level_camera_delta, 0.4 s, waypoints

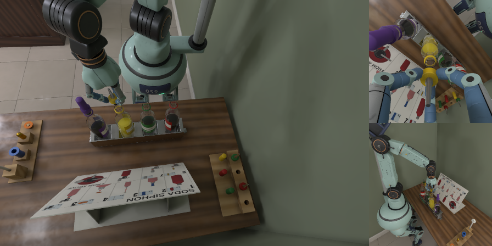R -164 506 329, 7 100 -3, 92 -6 38, 23, tips 0 -22 145, 17 9 145, -16 9 145. Base. Camera 811, 9 89 44, 99 -10 0

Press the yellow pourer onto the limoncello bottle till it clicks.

R503506499500500500485t500511496i481493490m518492490 B500500500
